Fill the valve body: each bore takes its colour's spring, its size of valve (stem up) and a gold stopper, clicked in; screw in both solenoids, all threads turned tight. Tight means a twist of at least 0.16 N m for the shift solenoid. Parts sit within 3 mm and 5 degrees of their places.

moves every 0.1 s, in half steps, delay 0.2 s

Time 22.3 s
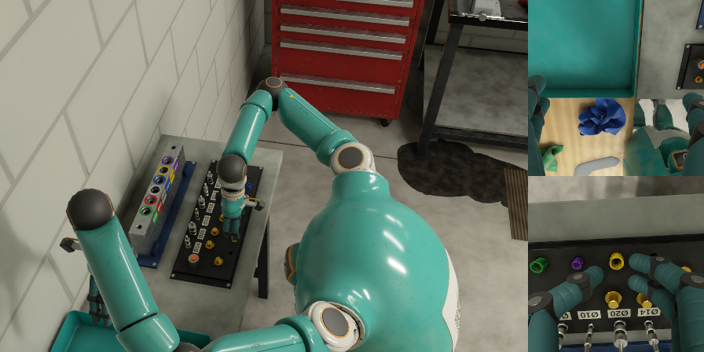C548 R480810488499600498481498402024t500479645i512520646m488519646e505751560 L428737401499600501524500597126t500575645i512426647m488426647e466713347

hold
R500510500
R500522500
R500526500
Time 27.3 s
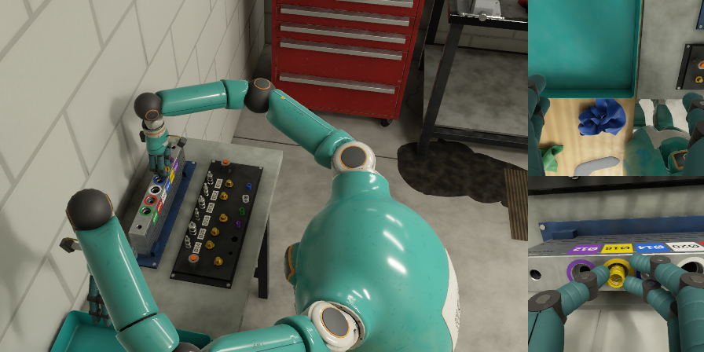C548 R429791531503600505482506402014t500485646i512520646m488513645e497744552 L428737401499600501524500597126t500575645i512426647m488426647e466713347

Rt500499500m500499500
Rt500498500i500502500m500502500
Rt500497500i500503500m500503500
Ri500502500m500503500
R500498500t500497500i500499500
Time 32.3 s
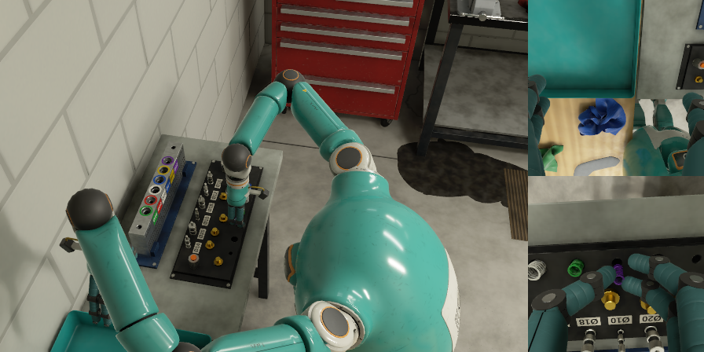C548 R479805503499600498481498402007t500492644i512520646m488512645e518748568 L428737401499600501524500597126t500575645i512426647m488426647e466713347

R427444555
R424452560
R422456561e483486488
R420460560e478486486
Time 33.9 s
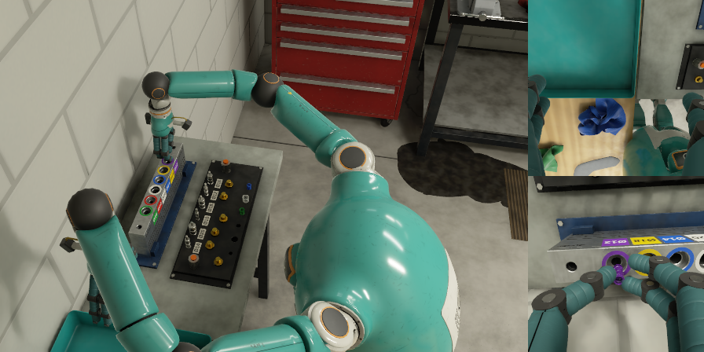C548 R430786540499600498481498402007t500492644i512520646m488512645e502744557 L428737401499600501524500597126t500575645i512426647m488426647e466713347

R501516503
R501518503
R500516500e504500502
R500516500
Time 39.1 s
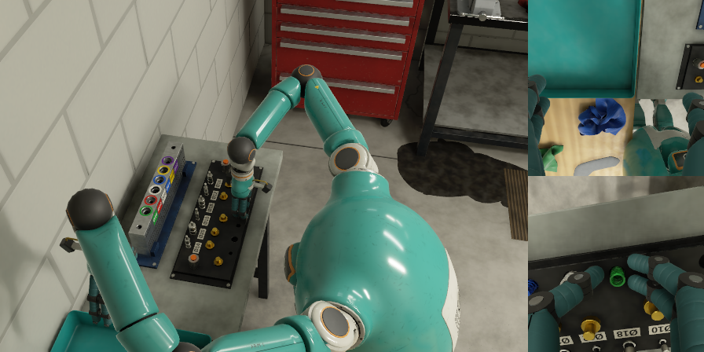C548 R485816512499600498472498404022t500480645i512519646m488519647e529749573 L428737401499600501524500597126t500575645i512426647m488426647e466713347

hold
Rt500507499m500493498
Rt500507498m500494497
Rm500494497
Rt500506499
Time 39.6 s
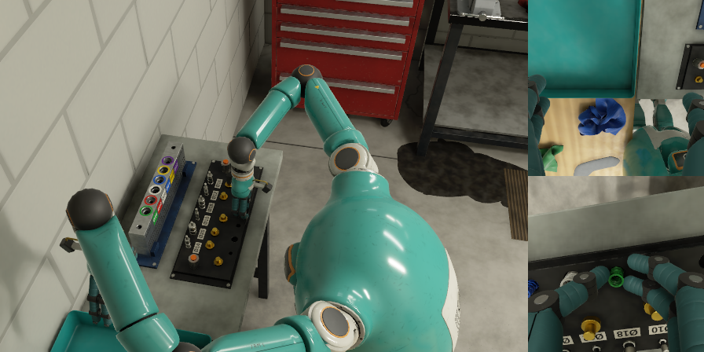C548 R485816512499600498472498404013t500486645i512519646m488513645e529749573 L428737401499600501524500597126t500575645i512426647m488426647e466713347

Rm500494498
hold
hold
hold
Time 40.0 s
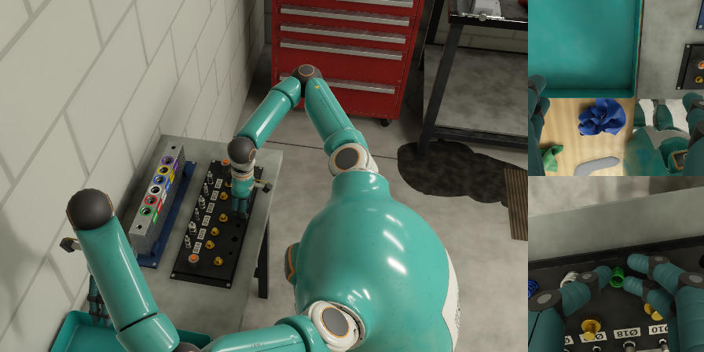C548 R485816512499600498472498404011t500488645i512519646m488513645e529749573 L428737401499600501524500597126t500575645i512426647m488426647e466713347

R498478499
R492452499
R468436492500498500500e475476487
R444432483e451480478
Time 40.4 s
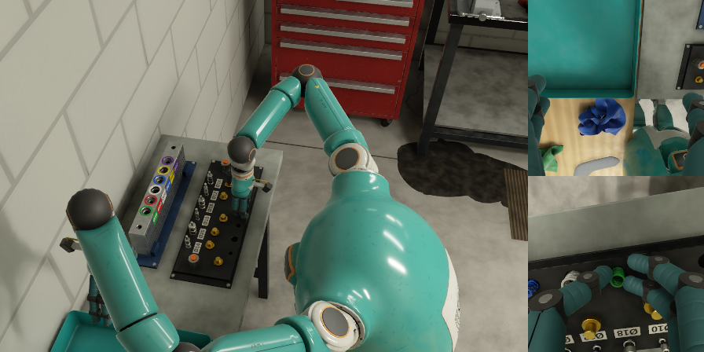C548 R484812512499600498472498404011t500488645i512519646m488514645e529747573 L428737401500600500524500597126t500575645i512426647m488426647e466713347

R423436476500496500500e434488470
R410444475e425492462
R409452474500496500500
R407458473502496501500
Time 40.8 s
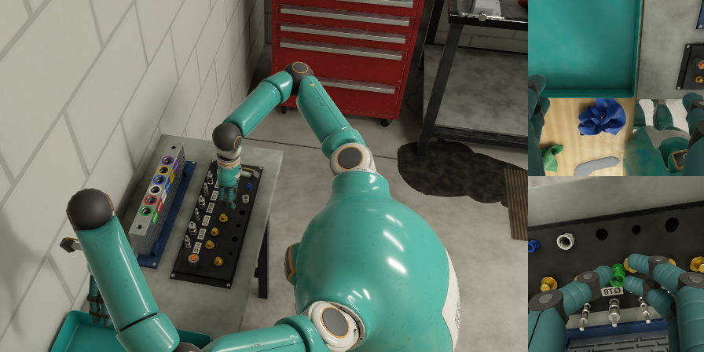C548 R469797507499600498474498404011t500488645i512519646m488514645e516744567 L428737401499600500524500597126t500575645i512426647m488426647e466713347

R403458472502496501500
R403464472500496500500
R400468473499496502500
R400472473501496503500
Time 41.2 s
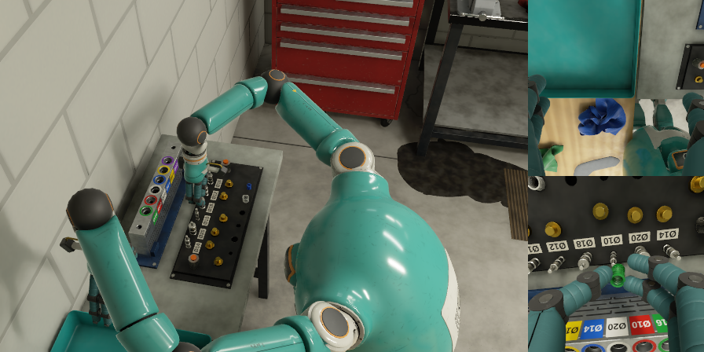C548 R448788501500600498477498403011t500488645i512519646m488514645e500743555 L428737401499600500524500597126t500575645i512426647m488426647e466713347

R399476472e441484421
R404486474502498501500e449488420
R429504481499496502500e465498442
R458526490499496502500
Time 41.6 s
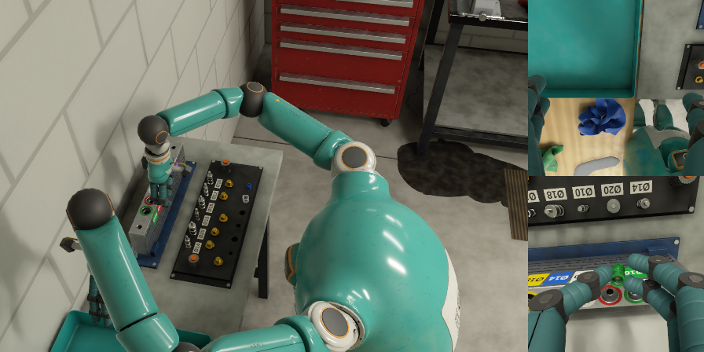C548 R427782495500600498479498402011t500488645i512519646m488514645e487741538 L428736401499600501524500597126t500575645i512426647m488426647e466713347

R481518498
R496508500
hold
hold
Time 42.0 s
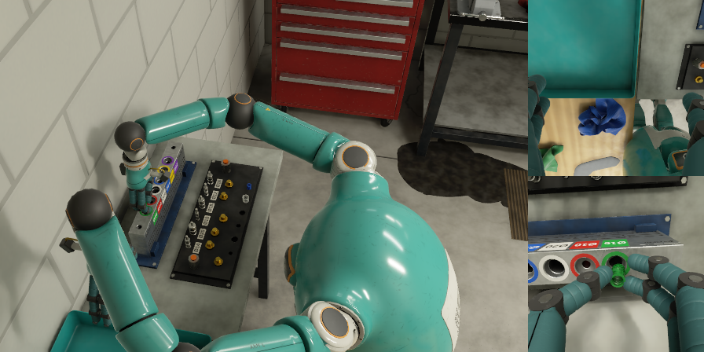C548 R421786494500600498481498402011t500488645i512519646m488514645e484742534 L428737401499600500524500597126t500575645i512426647m488426647e466713347

R500504500507500499500
R500506500511500496500
R501508498508500497500
R500510500
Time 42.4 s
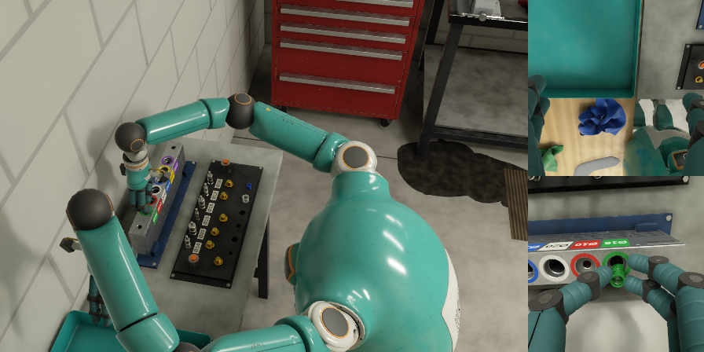C548 R421786494500600501481501402011t500488645i512519646m488514645e483742532 L428737401499600501524500597126t500575645i512426647m488426647e466713347

R500514500
R500516500
R500516500
R500512500
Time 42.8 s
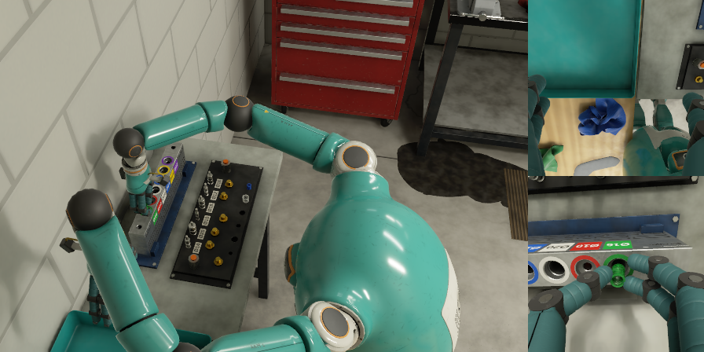C548 R421789494501600503481503402011t500488645i512519646m488514645e483743532 L428737401499600501524500597126t500575645i512426647m488426647e466713347

hold
hold
hold
Rt500502499m500497499
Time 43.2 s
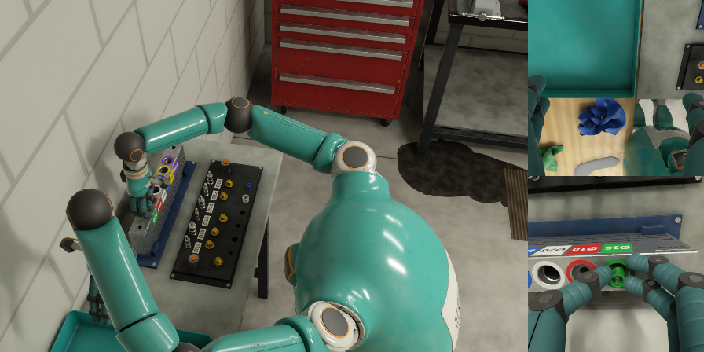C548 R421791494501600503481503402011t500488645i512519646m488514645e483744532 L428737401499600501524500597126t500575645i512426647m488426647e466713347

Rt500501500m500499500
Rt500498500i500502500m500501500
Rt500497500i500503500m500503500
Rt500496500i500505500m500504500
R502498501t500492500m500505500
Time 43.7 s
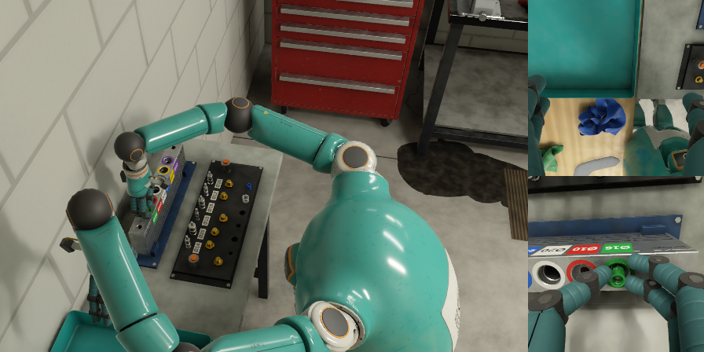C548 R421791494501600503481503402015t500486645i512520646m488516645e483744532 L428737401499600501524500597126t500575645i512426647m488426647e466713347

R505480502i500501500m500504501
R516464507t500495500i500498500
R549472522498500499500
R582492537
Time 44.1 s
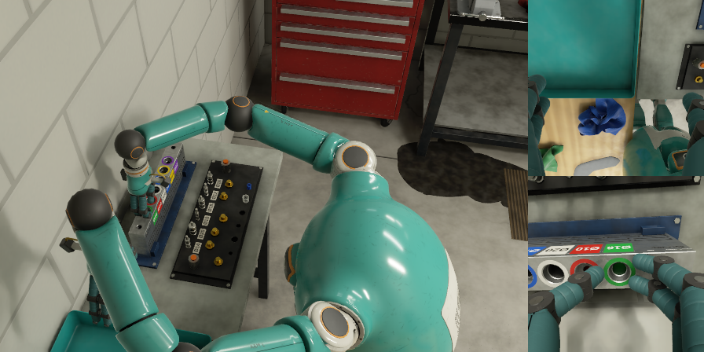C548 R424786495501600503481503402026t500478645i512522646m488520646e484742533 L428737401500600501524500597126t500575645i512426647m488426647e466713347

R599508547498500499500e567500594
R601514548
R600520545498500499500
R600526545498500499500
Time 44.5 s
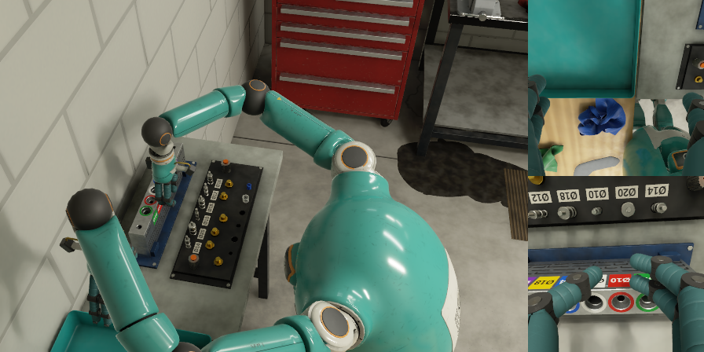C548 R445788505501600502481502402026t500478645i512521646m488521646e497742551 L428737401500600501524500597126t500575645i512426647m488426647e466713347

R598528545498500499500
R598530545496500498500
R597534544
R595540543498500499500
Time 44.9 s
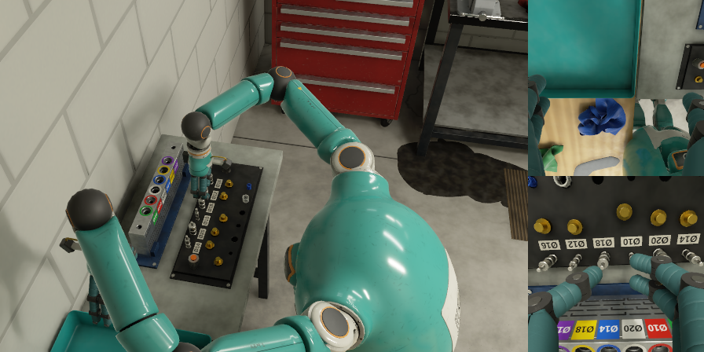C548 R464793513500600500481500402026t500478645i512521646m488521646e516744566 L428737401500600501524500597126t500575645i512426647m488426647e466713347

R589546540497500501500
R580552536
R555554525498500499500
R529550513
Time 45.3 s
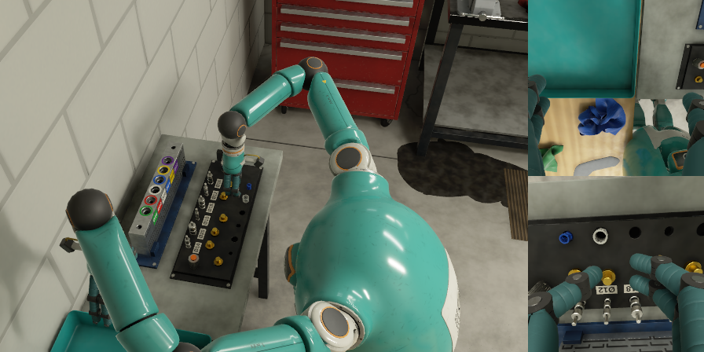C548 R483803522499600499481499402026t500478645i512521646m488521646e537743574 L428737401500600501524500597126t500575645i512426647m488426647e466713347

R509530504
hold
hold
hold
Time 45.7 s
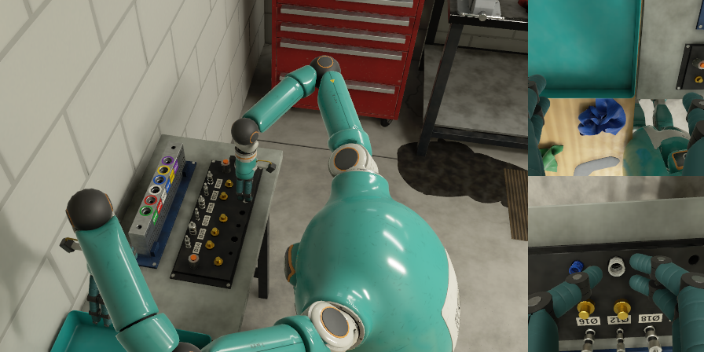C548 R487810523500600498481498402026t500478645i512521646m488521646e541744575 L428737401500600501524500597126t500575645i512426647m488426647e466713347

R500512500e499498502
R499524502e497502501
R499528502e497506501
R502526501
R500514500
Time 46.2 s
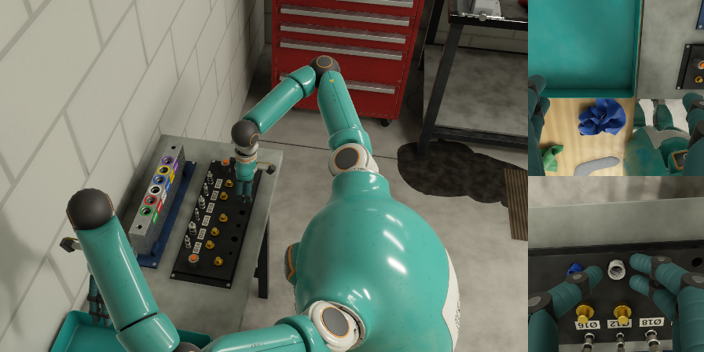C548 R487814524500600498481498402026t500478645i512521646m488521646e541744575 L428737401500600500524500597126t500575645i512426647m488426647e466713347

hold
R500500500
hold
hold
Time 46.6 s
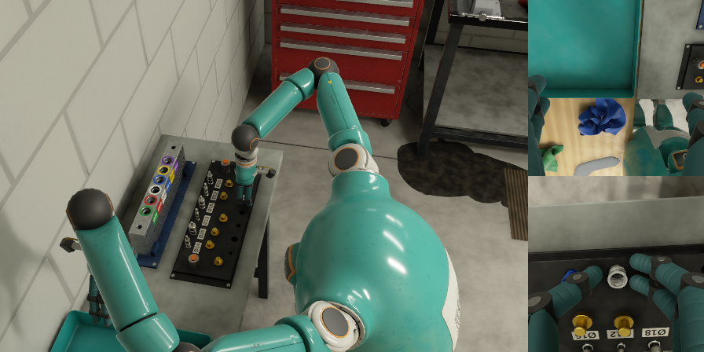C548 R487816524500600498481498402026t500478645i512521646m488521646e541745575 L428737401499600501524500597126t500575645i512426647m488426647e466713347

hold
Rt500506500m500495499
Rt500506499m500493498
Rt500507499
Rt500507499m500494498
Rm500494498
Rt500506499
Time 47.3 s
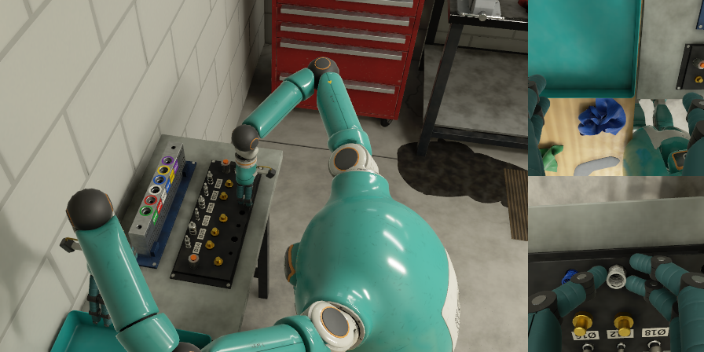C548 R487816524500600498481498402017t500484645i512521646m488516645e541745575 L428737401499600501524500597126t500575645i512426647m488426647e466713347

Rt500506499
hold
hold
hold
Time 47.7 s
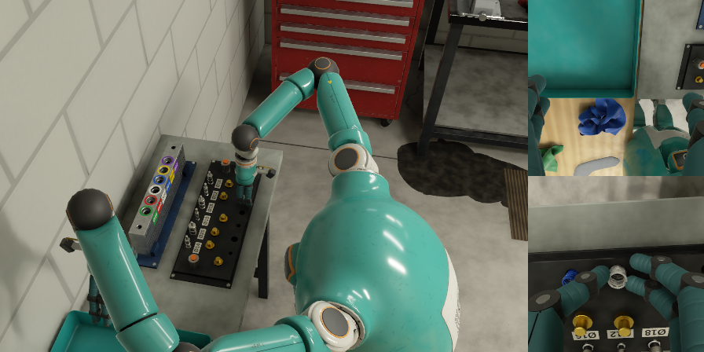C548 R487816524500600498481498402015t500486646i512521646m488516645e541745575 L428737401499600501524500597126t500575645i512426647m488426647e466713347

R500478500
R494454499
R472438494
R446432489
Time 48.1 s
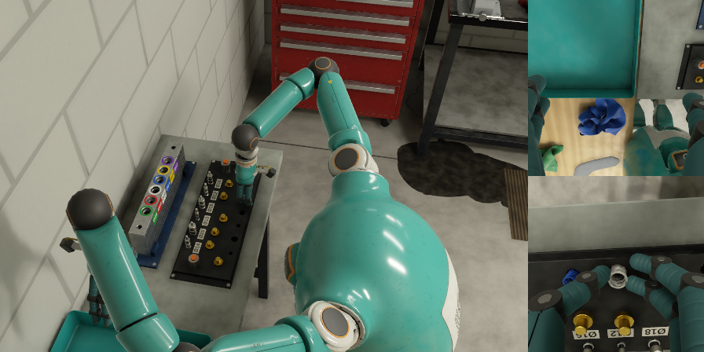C548 R486811524500600498481498402015t500486646i512521646m488516645e541743575 L428737401499600501524500597126t500575645i512426647m488426647e466713347

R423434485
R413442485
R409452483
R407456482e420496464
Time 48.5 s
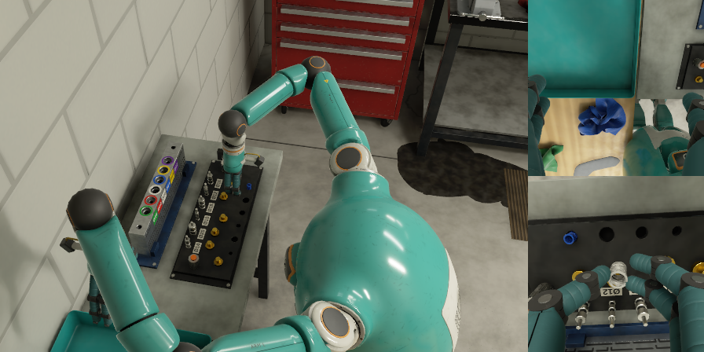C548 R472797521500600498481498402015t500486646i512521646m488516645e528743572 L428737401499600500524500597126t500575645i512426647m488426647e466713347

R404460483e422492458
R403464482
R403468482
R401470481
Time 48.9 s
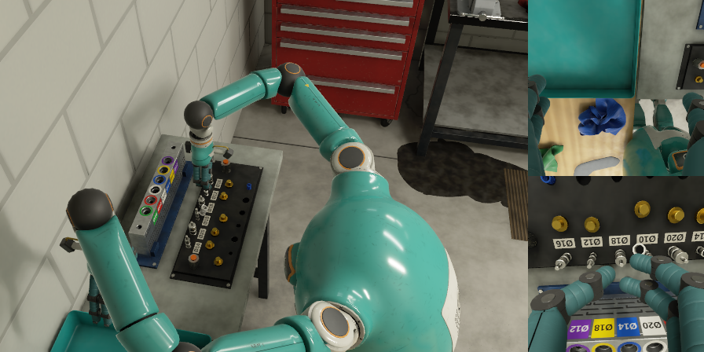C548 R451788517500600498481498402008t500491644i512521646m488510643e510743563 L428737401499600500524500597126t500575645i512426647m488426647e466713347

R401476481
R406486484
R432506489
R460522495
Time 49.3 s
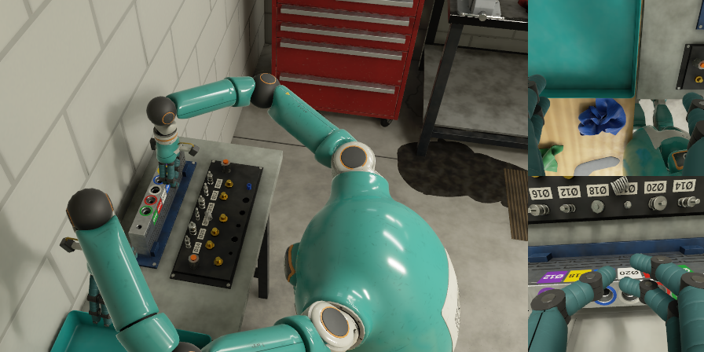C548 R433783514500600498481498402008t500491644i512521646m488510643e494742548 L428737401499600500524500597126t500575645i512426647m488426647e466713347

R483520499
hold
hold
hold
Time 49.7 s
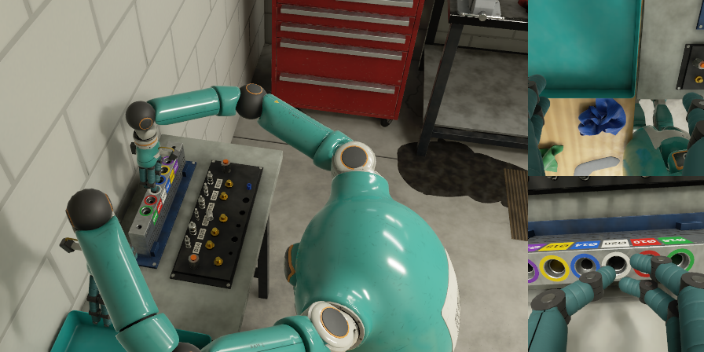C548 R425786512500600498481498402008t500491644i512521646m488510643e491744545 L428737401499600500524500597126t500575645i512426647m488426647e466713347

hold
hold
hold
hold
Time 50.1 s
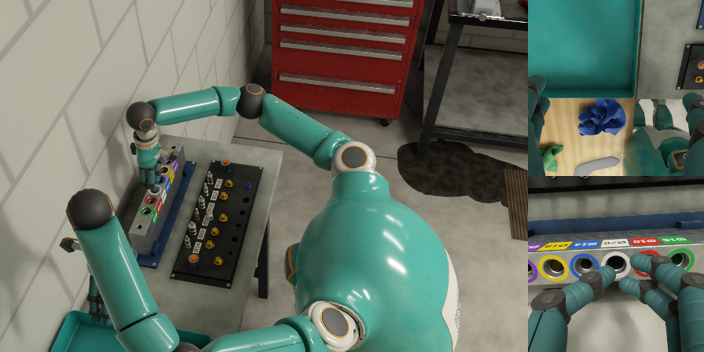C548 R425786512500600498481498402008t500491644i512521646m488510643e491744545 L428737401499600501524500597126t500575645i512426647m488426647e466713347

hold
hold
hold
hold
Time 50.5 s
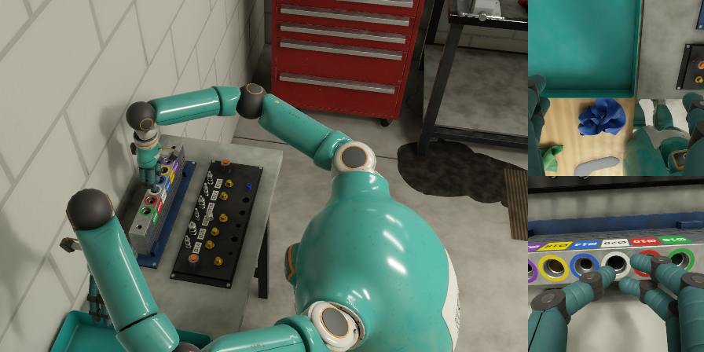C548 R425786512500600498481498402008t500491644i512521646m488510643e491744545 L428737401499600501524500597126t500575645i512426647m488426647e466713347

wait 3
R502480501t500487501m500511503
R510466498500502500500e509480504
R542482490500514500500m500509503e527486528
R573514485500528500500e543502550
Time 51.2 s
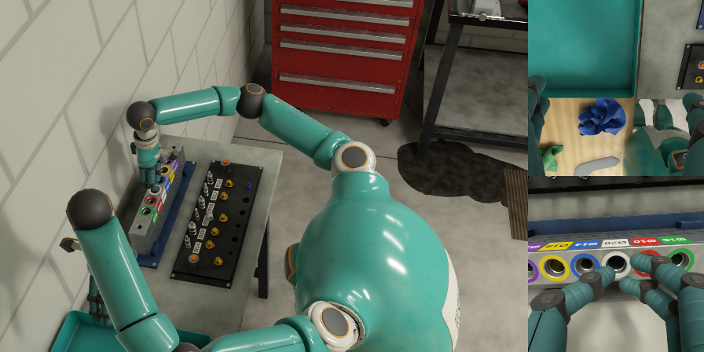C548 R425783512499600498481498402016t500485645i512521646m488515645e492741545 L428737401500600501524500597126t500575645i512426647m488426647e466713347

R584534483500534500500e550512555
R584546483498536499500e546516549
R583552481498536499500e546516545
R581560482498536499500e542520539
